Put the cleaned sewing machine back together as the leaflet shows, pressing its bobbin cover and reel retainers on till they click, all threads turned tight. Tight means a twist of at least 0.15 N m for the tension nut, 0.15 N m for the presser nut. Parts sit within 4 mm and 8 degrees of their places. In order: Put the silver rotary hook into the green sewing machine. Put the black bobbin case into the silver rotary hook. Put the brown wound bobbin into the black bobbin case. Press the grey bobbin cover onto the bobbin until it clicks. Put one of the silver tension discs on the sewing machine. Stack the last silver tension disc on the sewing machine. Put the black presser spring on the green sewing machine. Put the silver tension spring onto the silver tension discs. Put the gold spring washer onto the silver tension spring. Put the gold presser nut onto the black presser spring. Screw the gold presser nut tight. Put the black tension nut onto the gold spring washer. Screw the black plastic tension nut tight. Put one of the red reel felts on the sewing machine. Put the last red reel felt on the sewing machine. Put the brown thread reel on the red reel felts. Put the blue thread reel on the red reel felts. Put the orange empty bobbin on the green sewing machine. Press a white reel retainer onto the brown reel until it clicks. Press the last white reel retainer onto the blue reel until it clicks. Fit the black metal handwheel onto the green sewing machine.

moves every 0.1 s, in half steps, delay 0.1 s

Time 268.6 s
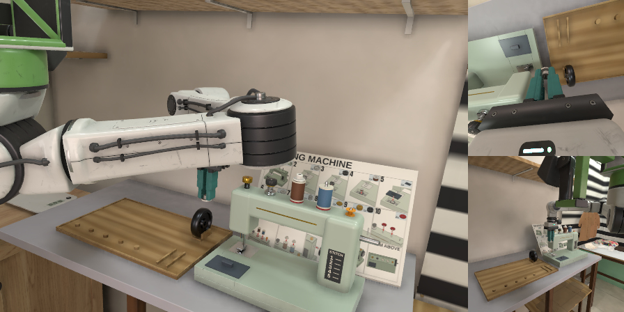C516 R490586466500600500412500548013e512526383

R582430474e496464461
R586436471e495468463
R591442470e495474468
R595448471e495482475
R598452471e496486482
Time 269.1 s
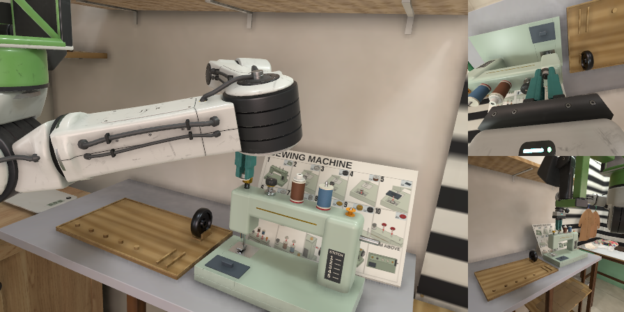C516 R513568458500600500413500549013e511518373

R598454469e496486486
R599458467
R599462467
R601468468
R598470469e499492515
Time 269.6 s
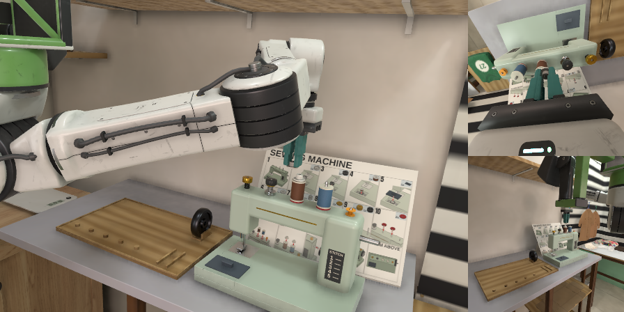C516 R539557450500600500413500549013e510515371

R581476476e499492520
R560482482e498492517
R533492490
hold
hold
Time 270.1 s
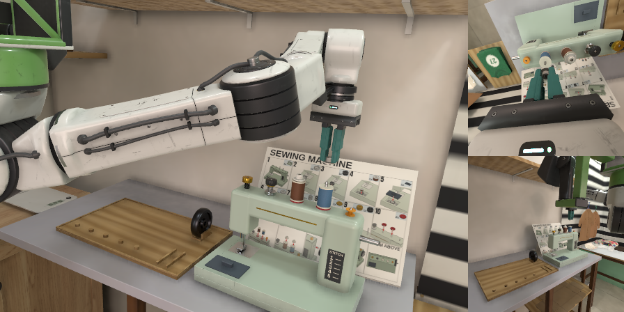C516 R555553445500600500413500549013e510514375

hold
hold
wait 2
R501524498
R500546496
R500552496
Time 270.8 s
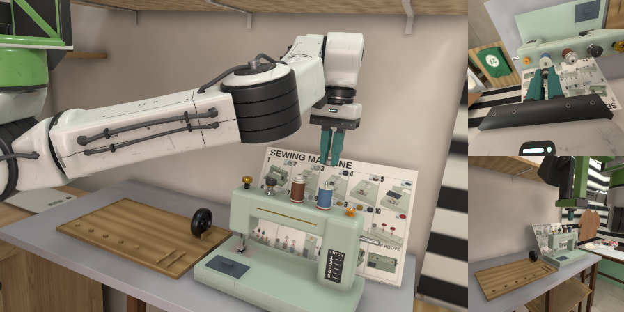C516 R555556445500600500413500549013e510515374

R498540499
R500532500
R501526498
R501520498e502508496
R500516500e501502498
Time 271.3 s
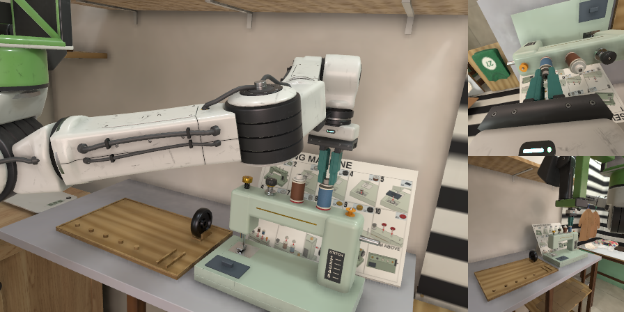C516 R556566444500600500413500549013e512521372

R500518500
R500524500
R500524500
hold
R500514500
R500506500
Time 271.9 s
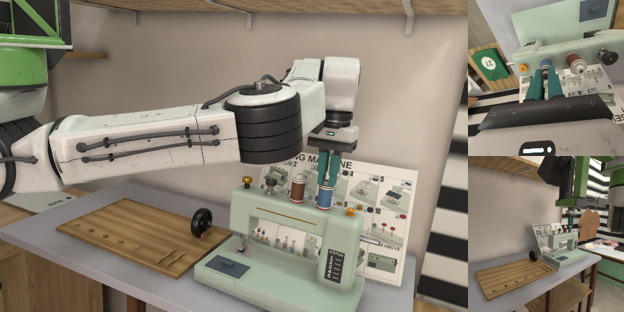C516 R555566444501600500413501549013e512521371

R500500500
R500496500
hold
R500494500
hold
hold
hold
R500498500
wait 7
R500500500500500500511
hold
hold
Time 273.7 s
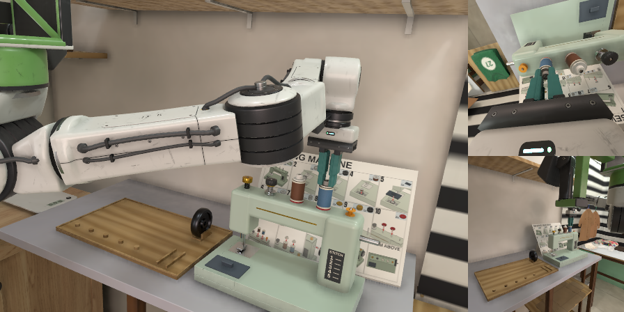C516 R555566444500600500413500549013e512521372

hold
hold
hold
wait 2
R494470503500500500540
R483444511500498500540
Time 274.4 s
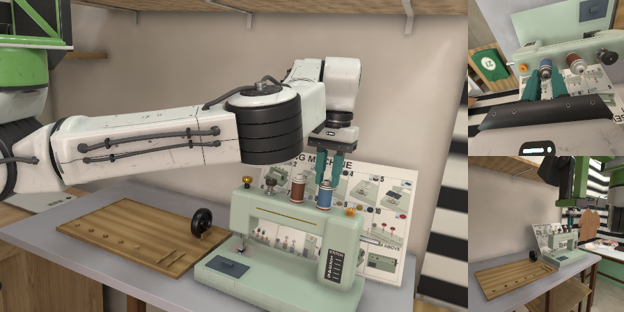C516 R556566445500600500413500549024e512521372

R459450530500488500540
R437478546500478500540e497484519
R429494552500470500540e499492520
R437502546500464500540e500498521
R441508543499462502540e500506521
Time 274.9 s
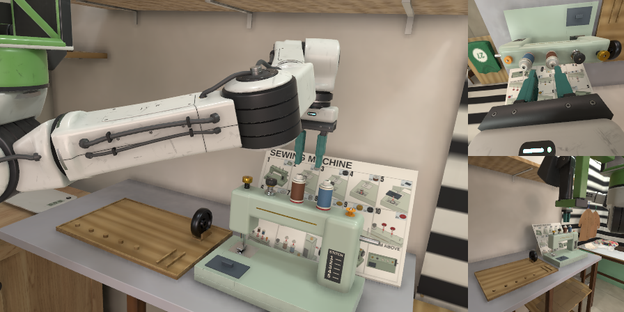C516 R544558453501600500407501536039e511517375

R441512543499462502540e500508525
R443512542500464500537e500510525
R444514540502464501500e501512523
R443516542502462501500e501512528
R443520542500462500500e500512534
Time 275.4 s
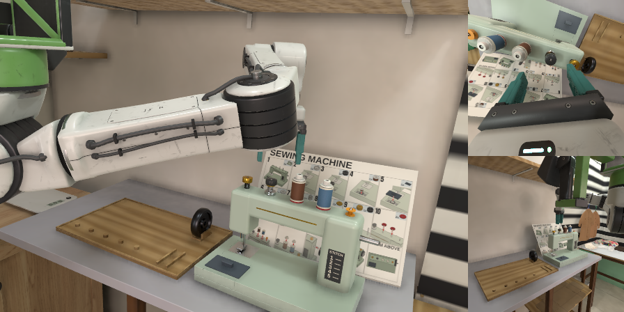C516 R529561464500600500400500503084e511519382

R444526540500462500500e499516531
R446528537500462500500e499518531
R449532536500464500500e499520531
R451536537500464500500e498522533
R452542533500462500500e498526529
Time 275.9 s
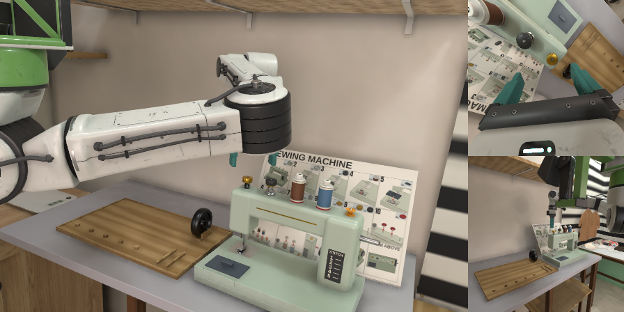C516 R514568475500600500405500469094e511523390

R455544533500462500500e497528530
R456548531499464502500e496530532
R459552530500464500500e496534528
R459550530502462501500e495530531
R460552528502462501500
